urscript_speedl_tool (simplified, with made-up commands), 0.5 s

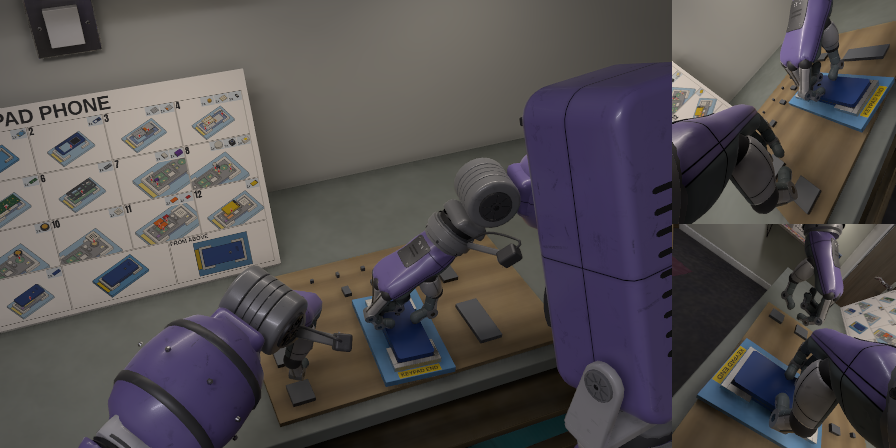R 93 733 681, -1 100 0, -96 0 -28, 11, tips 17 29 107, 17 66 108, 7 44 74, -10 41 66. L -39 718 607, 0 100 0, -16 0 -99, 6, tips 17 -32 107, 18 -62 108, 6 -44 74, -10 -40 66. Base. Camera 761, 0 63 78, 100 0 0

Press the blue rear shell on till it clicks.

right: speedl(in_tool([0.000, 0.000, -0.031, 0.00, 0.00, 0.00]), a=5)
right: rq_move(215)
right: set_thumb([-0.002, 0.005, -0.006])
right: set_index([0.002, -0.009, -0.006])
right: set_middle([0.000, 0.000, 0.000])
right: set_ring([0.000, 0.000, 0.000])
left: speedl(in_tool([0.000, 0.000, 0.000, 0.00, 0.00, 0.00]), a=5)
left: rq_move(239)
left: set_thumb([0.000, 0.000, 0.000])
left: set_index([0.000, 0.000, 0.000])
left: set_middle([0.000, 0.000, 0.000])
left: set_ring([0.000, 0.000, 0.000])
set_base([0.000, 0.000, 0.000])
